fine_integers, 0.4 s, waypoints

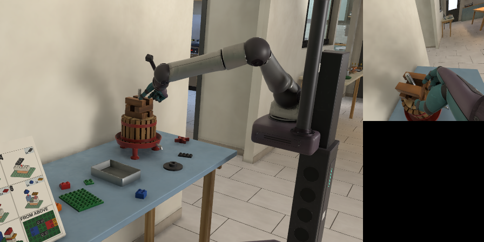R 587 289 275, 75 4 -66, 1 -100 -5, 30, tips 15 16 124, 15 77 125, 6 43 74, -10 41 66, -21 39 60. Base. Camera -402 1540 620, 52 -81 -27, -83 -55 5
58655,28891,27524,-28189,143,-12629,2966,1533,1570,12397,1530,7749,12536,648,4323,7440,-996,4059,6624,-2138,3879,5963,0,0,0

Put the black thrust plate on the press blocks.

56720,32280,24156,-25780,-2340,-8311,3003,1543,1536,12398,1534,7760,12534,648,4346,7395,-997,4057,6579,-2087,3882,5904,8,10,-2
